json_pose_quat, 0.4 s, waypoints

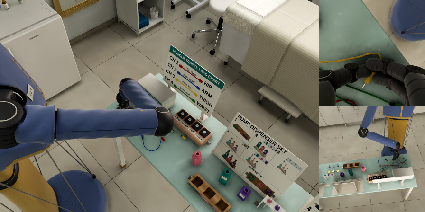R 549 69 826, 0 1 -100, -92 40 0, 0, tips 0 -11 159, 15 -1 157, -15 12 161. Base. Camera 344 -920 2337, 24 55 -80, 92 -39 0
{"arm": {"position": [0.549, 0.069, 0.826], "rotation": [0.001, -0.547, 0.837, 0.003], "gripper": 0.000, "thumb": [0.000, -0.011, 0.159], "index": [0.015, -0.001, 0.157], "middle": [-0.015, 0.012, 0.161]}, "base": [0.000, 0.000, 0.000]}

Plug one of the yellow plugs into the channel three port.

{"arm": {"gripper": 0.015, "thumb": [0.000, -0.020, 0.159], "index": [0.015, 0.019, 0.161], "middle": [-0.015, 0.018, 0.160]}}
